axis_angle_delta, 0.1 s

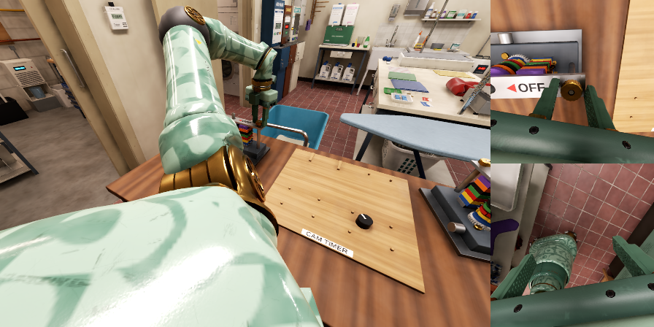R 445 -281 175, 0 0 -100, 0 -100 0, 110. L 228 723 167, 1 1 -100, 60 -80 0, 37. Base. Head 83 38. Camera 96 86 476, 9 78 -62, 99 -12 0

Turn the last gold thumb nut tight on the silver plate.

right position: 0.0 0.0 0.0
left position: -0.1 0.0 -0.1; rotation: 0.00 -0.01 1.00 30.5
base: 0.0 0.0 0.0
head: -0.1 0.0
